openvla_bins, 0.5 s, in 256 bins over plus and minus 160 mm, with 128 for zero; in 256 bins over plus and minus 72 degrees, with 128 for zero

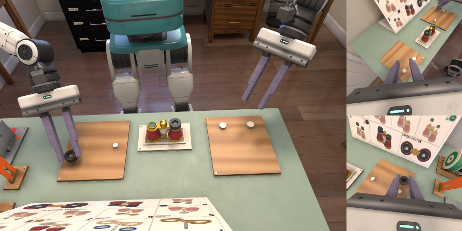R -266 98 600, 23 96 17, -95 26 -19, 30. L 209 -39 603, -38 87 32, -75 -49 45, 34. Base. Camera 559, -3 -65 -76

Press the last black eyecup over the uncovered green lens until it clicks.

178 81 102 127 108 104 0 128 128 128 128 128 128 69 128 128 128
